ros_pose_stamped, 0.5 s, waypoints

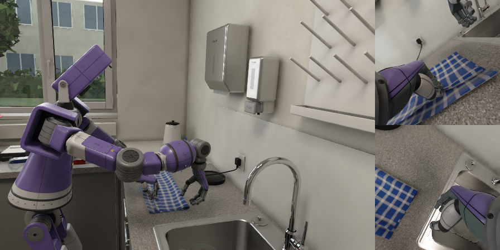R 521 -260 1019, -61 5 -79, 78 -7 -62, 35, tips 15 22 125, 21 72 126, 4 72 125, -12 73 122. L 409 -50 932, 27 0 -96, -96 0 -27, 0, tips 16 -37 125, 22 -50 126, 3 -50 127, -12 -47 122. Camera 220 -1231 1524, 28 94 -19, 96 -28 4
right_pose: {position: {x: 0.5215, y: -0.2596, z: 1.0186}, orientation: {x: -0.697, y: -0.639, z: 0.220, w: 0.240}}
right_gripper: {position: 0.0355}
right_thumb: {thumb_x: 0.0150, thumb_y: 0.0216, thumb_z: 0.1245}
right_index: {index_x: 0.0211, index_y: 0.0722, index_z: 0.1257}
right_middle: {middle_x: 0.0036, middle_y: 0.0720, middle_z: 0.1253}
right_ring: {ring_x: -0.0121, ring_y: 0.0725, ring_z: 0.1215}
left_pose: {position: {x: 0.4091, y: -0.0503, z: 0.9315}, orientation: {x: -0.701, y: 0.700, z: -0.095, w: 0.094}}
left_gripper: {position: 0.0000}
left_thumb: {thumb_x: 0.0156, thumb_y: -0.0369, thumb_z: 0.1255}
left_index: {index_x: 0.0217, index_y: -0.0501, index_z: 0.1256}
left_middle: {middle_x: 0.0030, middle_y: -0.0496, middle_z: 0.1267}
left_ring: {ring_x: -0.0124, ring_y: -0.0468, ring_z: 0.1217}

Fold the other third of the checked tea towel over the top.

right_gripper: {position: 0.0352}
right_thumb: {thumb_x: 0.0151, thumb_y: 0.0221, thumb_z: 0.1245}
right_index: {index_x: 0.0211, index_y: 0.0723, index_z: 0.1257}
right_middle: {middle_x: 0.0037, middle_y: 0.0715, middle_z: 0.1253}
right_ring: {ring_x: -0.0121, ring_y: 0.0721, ring_z: 0.1215}
left_pose: {position: {x: 0.4148, y: -0.0504, z: 0.9433}, orientation: {x: -0.701, y: 0.700, z: -0.095, w: 0.094}}
left_thumb: {thumb_x: 0.0179, thumb_y: -0.0671, thumb_z: 0.1124}
left_index: {index_x: 0.0192, index_y: -0.0332, index_z: 0.1186}
left_middle: {middle_x: 0.0047, middle_y: -0.0393, middle_z: 0.1211}
left_ring: {ring_x: -0.0124, ring_y: -0.0475, ring_z: 0.1217}
